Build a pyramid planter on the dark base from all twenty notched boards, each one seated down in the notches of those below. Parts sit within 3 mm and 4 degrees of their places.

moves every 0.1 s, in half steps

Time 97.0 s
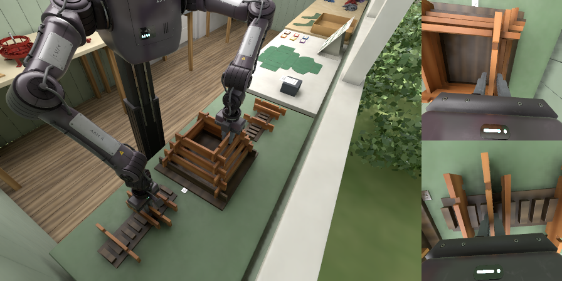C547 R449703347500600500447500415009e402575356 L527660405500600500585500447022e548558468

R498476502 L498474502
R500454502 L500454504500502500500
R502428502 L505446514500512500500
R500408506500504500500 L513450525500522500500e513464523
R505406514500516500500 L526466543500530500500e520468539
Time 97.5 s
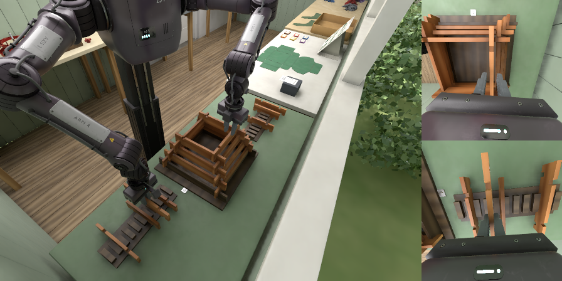C547 R449686347501600499444500417009e395566354 L529649408500600500578500437022e550551472

R509412522500528500500 L536482559500534502500e524478555
R517420533500534502500 L549496576500536502500e525484567
R524426545502536502500 L558506586500534500500e523490577
R530432557502536500500 L560512590500532500500e519494581
R533438565500536500500 L558516592500530500500e513498580
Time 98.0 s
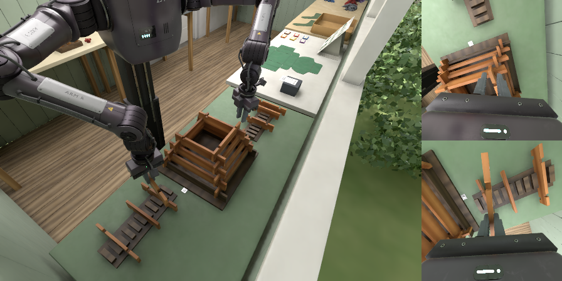C547 R455665359501600500420500439009e390559354 L543649429499600500553500415022e557547492

R537444573500536500500 L556518590500528498500
R539450578500536500500 L556522590500526498500
R543456582500536502500e564494495 L556524588500524500500
R546460586500536502500e574496497 L558524588500524500500e495520578
R548466588502536500500e580486503 L558526588500524500500e489526577
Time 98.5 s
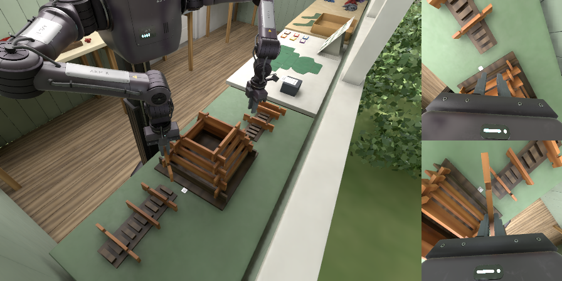C547 R468652381500600500405500470009e403557353 L559656453499600500531500405022e558549516

R548470590502536500500e592476508 L556528588500522500500e487528573
R546476590500536500500e599472514 L556528586500522498500
R546480590500536500500 L554530586500524498500
R544486586500536500500e595478530 L553530584500524500500e482520545
R541490580500536500500e589478534 L553532584500524500500
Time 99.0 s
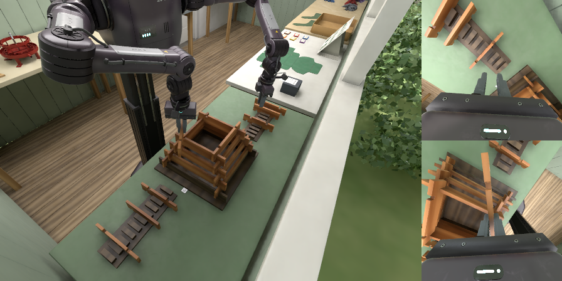C547 R481647405500600499400500503009e429551358 L575665477499600500510500401022e553554534

R539494574500536498500e575492535 L554532586500524498500
R535498571502538498500e572496543 L553532582500524498500
R531504563502536500500e564500541 L549534582500524500500
R526508551500536500500 L551536582500526498500e498516504
R520512541500536500500 L553538582500526498500
